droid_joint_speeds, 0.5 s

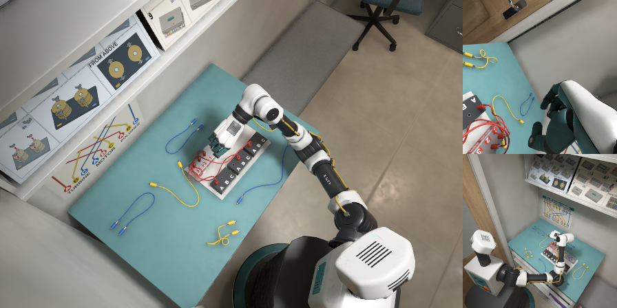R joints 50 51 106 100 -95 -54, 513 -300 235, 43 19 -88, 5 97 23, 13, tips 17 27 106, 17 67 107, 6 44 74, -10 40 66, -21 39 60. Torso joints 278. Base. Camera 359 157 1272, 9 -40 -91, -94 -33 5

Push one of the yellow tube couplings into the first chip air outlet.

[0.00, 0.01, 0.00, 0.01, 0.01, 0.00, 0.86, 0.000, 0.000, 0.000, 0.000, 0.000, 0.000, 0.000, 0.000, 0.000, 0.000, 0.000, 0.000, 0.000, 0.000, 0.000, 0.000, 0.000, 0.000, 0.297]
